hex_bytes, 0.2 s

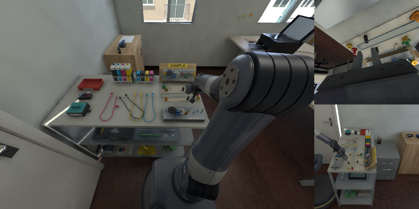R 236 503 525, 6 85 53, -99 -1 13, 28. Base. Head 0 50. Camera 594, 0 77 64, 100 0 0

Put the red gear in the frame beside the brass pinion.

67565F90D86D8288CCBFB800800800800800
